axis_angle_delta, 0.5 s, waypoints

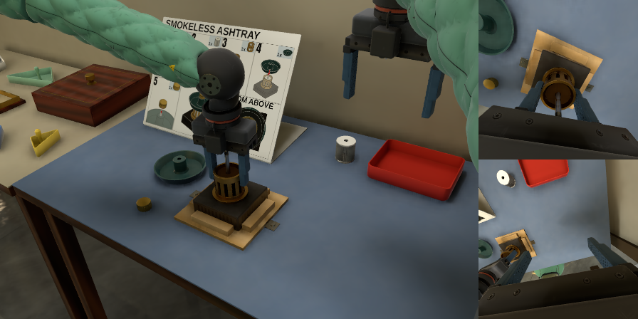R 813 -357 282, 0 0 -100, 0 -100 0, 110. L 731 -99 88, 0 0 -100, 23 -97 0, 56. Base. Camera 240 -564 570, 62 55 -55, 63 -78 -7

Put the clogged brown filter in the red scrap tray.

right position: 0.0 0.0 0.0; rotation: -0.92 -0.36 -0.17 0.1
left position: 0.0 0.0 2.9; rotation: -0.72 0.67 0.16 0.5; gripper: 4.7
base: 0.0 0.0 0.0
